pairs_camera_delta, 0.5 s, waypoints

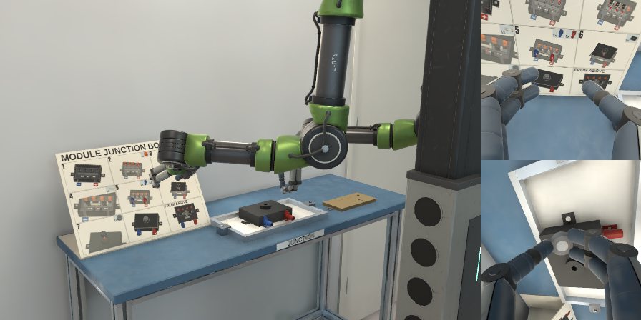R 151 89 1628, -17 90 41, 45 44 -78, 16, tips 0 -17 144, 12 16 146, -12 16 146. L -201 52 1349, -47 40 79, 82 -13 55, 50, tips 0 34 146, 12 -33 146, -12 -32 147. Base. Camera 1434, 0 -97 -24

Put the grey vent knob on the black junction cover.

R: position x=-67 y=+22 z=-36 rotation rx=+1.4 ry=-32.2 rz=-4.2 grip=-15 thumb thumb_x=+0 thumb_y=+18 thumb_z=-7 index index_x=+0 index_y=-17 index_z=-7 middle middle_x=+0 middle_y=-16 middle_z=-6 | L: grip=-1 thumb thumb_x=+0 thumb_y=+0 thumb_z=+0 index index_x=+0 index_y=+0 index_z=+0 middle middle_x=+0 middle_y=+0 middle_z=+0 | base forward=+0 left=+0 turn_left=+0.0
